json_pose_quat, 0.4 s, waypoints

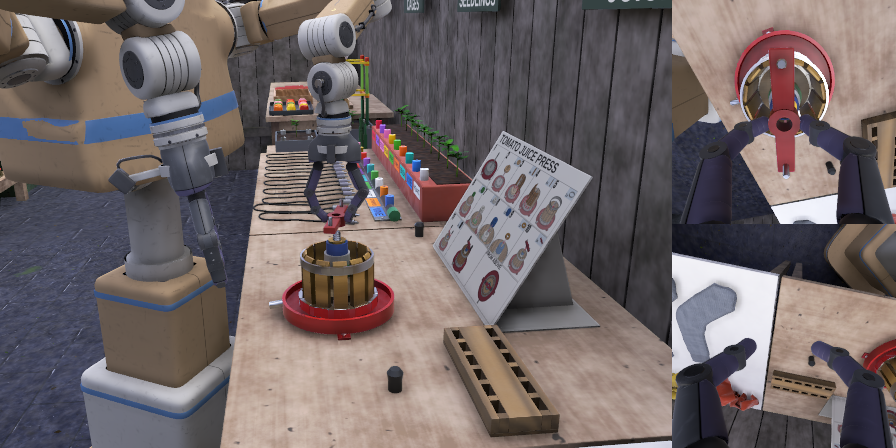R 376 -322 255, 21 2 -98, -59 80 -11, 56, tips 0 -37 146, 0 36 146. L 333 99 191, 0 0 -100, 97 25 0, 27, tips 0 22 146, 0 -21 146. Base. Camera 802 -899 533, -40 86 -31, 91 42 -2
{"right": {"position": [0.376, -0.322, 0.255], "rotation": [0.102, -0.317, 0.942, -0.022], "gripper": 0.056, "thumb": [0.000, -0.037, 0.146], "index": [0.000, 0.036, 0.146]}, "left": {"position": [0.333, 0.099, 0.191], "rotation": [0.002, -0.610, -0.792, 0.001], "gripper": 0.027, "thumb": [0.000, 0.022, 0.146], "index": [0.000, -0.021, 0.146]}, "base": [0.000, 0.000, 0.000]}

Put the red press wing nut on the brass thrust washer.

{"right": {"position": [0.375, -0.322, 0.256], "thumb": [0.000, -0.036, 0.146]}, "left": {"position": [0.333, 0.099, 0.188], "rotation": [0.000, -0.610, -0.792, 0.001], "gripper": 0.012, "thumb": [0.000, 0.009, 0.141], "index": [0.000, -0.001, 0.138]}, "base": [0.000, 0.000, 0.001]}
